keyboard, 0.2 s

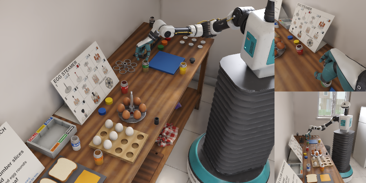R 19 1128 1563, -2 91 -41, -100 1 8, 23, tips 15 20 124, 15 74 125, 7 43 75, -10 40 66, -21 39 59. Base. Camera 1268, -1 67 74, 100 1 0

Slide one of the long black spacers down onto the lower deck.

> d2 w3 B -20 -24 -3.0
